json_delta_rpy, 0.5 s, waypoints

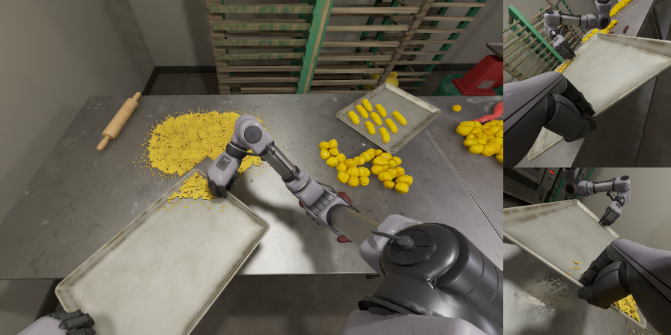R 456 -226 152, 0 19 -98, 0 98 19, 2, tips 14 35 125, 21 52 126, 5 52 125, -11 51 123, -28 48 109. L 456 229 153, 0 -19 -98, 0 98 -19, 2, tips 15 -37 124, 21 -53 126, 5 -53 125, -11 -52 122, -28 -49 109. Base. Head -51 56. Camera 205 -54 733, 35 -43 -83, -78 -63 0

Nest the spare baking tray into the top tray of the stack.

{"right": {"position": {"x": -0.8, "y": -2.3, "z": 1.1}, "rotation": {"roll": -0.8, "pitch": 0.1, "yaw": -0.1}, "grip": 0.00, "thumb": {"thumb_x": 6.8, "thumb_y": 42.1, "thumb_z": -22.9}, "index": {"index_x": -2.0, "index_y": -25.2, "index_z": -12.6}, "middle": {"middle_x": 0.0, "middle_y": -11.7, "middle_z": -6.2}, "ring": {"ring_x": 1.0, "ring_y": -6.7, "ring_z": -2.9}, "little": {"little_x": -0.2, "little_y": 0.3, "little_z": 0.0}}, "left": {"position": {"x": -1.2, "y": -1.0, "z": 0.0}, "rotation": {"roll": 0.6, "pitch": 0.0, "yaw": 0.1}, "grip": 0.00, "thumb": {"thumb_x": 8.0, "thumb_y": -38.0, "thumb_z": -21.0}, "index": {"index_x": -2.0, "index_y": 24.0, "index_z": -12.0}, "middle": {"middle_x": 0.0, "middle_y": 11.1, "middle_z": -5.7}, "ring": {"ring_x": 1.0, "ring_y": 6.1, "ring_z": -2.8}, "little": {"little_x": 0.2, "little_y": 0.1, "little_z": -0.1}}, "base": {"forward": -71.2, "left": -53.9, "turn_left": -3.0}}
